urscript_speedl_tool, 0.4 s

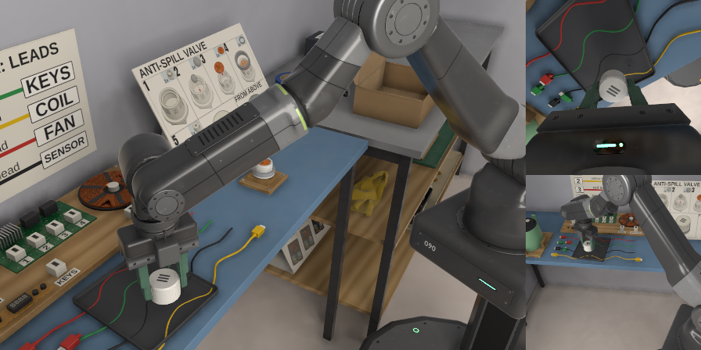R -151 583 587, 0 100 0, 87 0 49, 49. Camera 644, 1 54 84, 100 -1 0

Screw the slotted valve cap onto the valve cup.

speedl(in_tool([0.093, 0.124, -0.104, -0.01, -0.01, -0.22]), a=5)
rq_move(165)
